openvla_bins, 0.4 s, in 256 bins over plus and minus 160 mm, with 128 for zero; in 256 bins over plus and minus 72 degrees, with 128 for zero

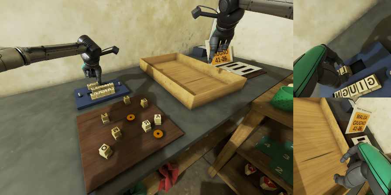R 289 -177 512, 4 81 58, 44 -53 72, 20, tips 16 22 124, 15 71 126, 7 43 74, -10 41 66, -22 39 60. L -255 -83 604, -2 81 59, 55 50 -67, 6, tips 16 -31 124, 16 -61 125, 6 -45 63, -10 -43 55, -22 -42 51. Base. Head 3 14. Camera 327, -2 -81 -59

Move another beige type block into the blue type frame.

128 128 128 128 128 128 54 128 128 128 128 128 128 128 128 128 128 128 128 128 128 128 127 130 129 128 128 128 0 128 128 128 128 128 128 128 128 128 128 128 128 128 128 128 128 128 128 128 128
